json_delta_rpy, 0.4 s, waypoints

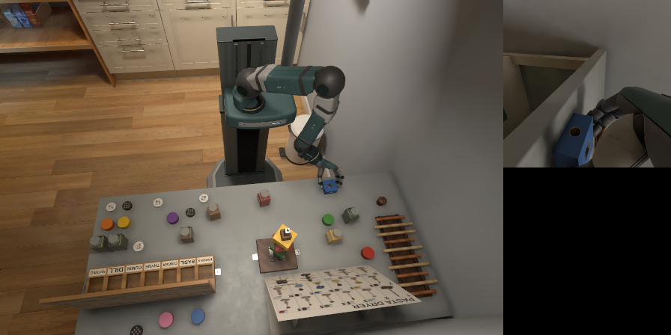R 383 340 22, 74 7 -67, -4 100 5, 54, tips 15 11 125, 21 80 126, 4 80 125. Base. Camera 896 -115 1115, -50 9 -86, 11 99 3

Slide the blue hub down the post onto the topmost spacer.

{"arm": {"rotation": {"roll": 0.0, "pitch": 7.7, "yaw": -4.3}, "grip": 0.41, "thumb": {"thumb_x": 0.0, "thumb_y": 4.1, "thumb_z": 0.0}, "index": {"index_x": -0.1, "index_y": -2.1, "index_z": 0.0}, "middle": {"middle_x": 0.0, "middle_y": -2.4, "middle_z": 0.4}}, "base": {"forward": 0.0, "left": 0.0, "turn_left": -0.1}}
